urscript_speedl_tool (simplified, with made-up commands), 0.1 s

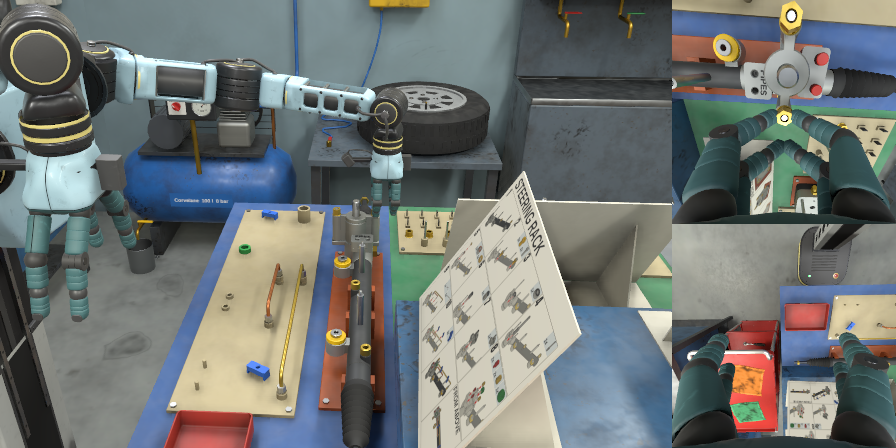R -252 346 549, 0 100 0, 6 0 100, 112, tips 19 -66 131, 19 66 131, -19 66 131, -19 -66 131. L 102 610 1199, -1 100 0, 0 0 100, 9, tips 19 13 130, 19 -12 131, -19 -5 128, -19 6 128. Base. Camera 757, 0 47 88, 100 0 0

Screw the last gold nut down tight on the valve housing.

right: speedl(in_tool([0.000, 0.000, 0.000, 0.00, 0.00, 0.00]), a=5)
right: rq_move(0)
right: set_thumb([0.000, 0.000, 0.000])
right: set_index([0.000, 0.000, 0.000])
right: set_middle([0.000, 0.000, 0.000])
right: set_ring([0.000, 0.000, 0.000])
left: speedl(in_tool([0.004, -0.044, 0.000, -0.01, -0.01, 2.14]), a=5)
left: rq_move(255)
left: set_thumb([0.000, 0.000, 0.000])
left: set_index([0.000, 0.000, 0.000])
left: set_middle([0.000, 0.000, 0.000])
left: set_ring([0.000, 0.000, 0.000])
set_base([0.000, 0.000, 0.00])
